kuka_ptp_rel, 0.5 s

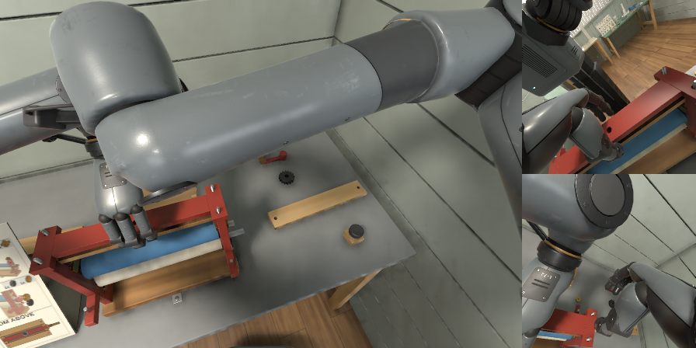R joints 101 32 -71 126 70 -100 111, 407 120 389, 0 -1 -100, 100 2 0, 54, tips 17 12 123, 27 82 125, 6 82 124, -16 82 121. L joints 45 83 -39 130 129 -102 -101, 348 233 269, 0 0 -100, 95 31 0, 53, tips 17 -12 123, 27 -81 125, 6 -81 125, -16 -81 121. Torso joints 689. Base. Head 0 50. Camera 127 0 678, 64 0 -77, 0 -100 0

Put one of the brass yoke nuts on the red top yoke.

L: PTP_REL {A1 3.21, A2 1.32, A3 3.35, A4 -0.87, A5 6.28, A6 -3.38, A7 2.22}
L: GRIP(52.5)
